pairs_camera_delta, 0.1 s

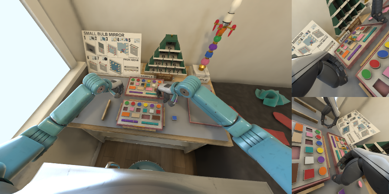R 96 8 610, -1 58 82, -58 -67 46, 30, tips 16 24 125, 21 69 126, 4 69 126. L -161 -20 633, 1 58 82, -28 79 -55, 20, tips 15 -29 124, 21 -64 125, 4 -64 125. Base. Head 4 54. Camera 1330, 0 -59 -81

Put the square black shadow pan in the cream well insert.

R: position x=+62 y=-25 z=+22 rotation rx=+0.0 ry=+11.5 rz=+15.8 grip=-1 thumb thumb_x=-1 thumb_y=+0 thumb_z=+0 index index_x=+0 index_y=+0 index_z=+0 middle middle_x=+0 middle_y=-1 middle_z=+0 | L: position x=+20 y=+11 z=-15 rotation rx=-1.5 ry=+7.8 rz=+11.6 grip=-15 thumb thumb_x=+1 thumb_y=-12 thumb_z=-3 index index_x=-1 index_y=+8 index_z=-3 middle middle_x=+0 middle_y=+4 middle_z=-1 | base forward=+0 left=+0 turn_left=+0.0 | head pan=+0.1 tilt=-0.1
